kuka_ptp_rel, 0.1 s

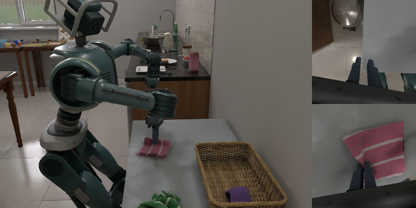R joints 80 13 -104 108 79 -86 113, 324 -20 784, -4 -16 -99, -27 -95 16, 5. L joints 94 71 -99 135 88 -86 53, 321 258 891, 0 0 -100, -18 -98 0, 16. Torso joints 341. Base. Camera 318 -1151 1395, 1 93 -36, 100 -1 -1

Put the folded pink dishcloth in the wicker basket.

R: PTP_REL {A1 1.31, A2 1.38, A3 1.26, A4 2.14, A5 1.45, A6 -1.19, A7 0.33}
R: GRIP(0.2)
